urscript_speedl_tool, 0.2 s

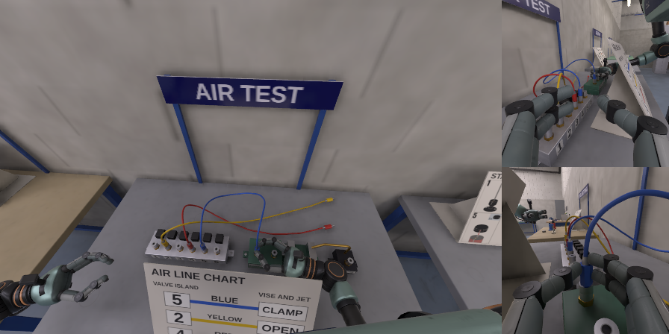R 29 631 219, -94 -2 33, 33 -3 94, 7, tips 0 -12 144, 12 11 146, -12 13 147. L -405 557 139, 95 -1 30, 30 8 -95, 28, tips 0 23 145, 12 -22 147, -12 -22 146. Base. Camera 739, 0 72 69, 100 0 0

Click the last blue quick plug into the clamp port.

speedl(in_tool([0.000, 0.000, 0.000, 0.00, 0.00, 0.00]), a=5) # right
rq_move(255) # right
set_thumb([0.000, 0.000, 0.000]) # right
set_index([0.000, 0.000, 0.000]) # right
set_middle([0.000, 0.000, 0.000]) # right
speedl(in_tool([0.000, 0.000, 0.000, 0.00, 0.00, 0.00]), a=5) # left
rq_move(198) # left
set_thumb([0.000, 0.000, 0.000]) # left
set_index([0.000, 0.000, 0.000]) # left
set_middle([0.000, 0.000, 0.000]) # left
set_base([0.000, 0.000, 0.00])
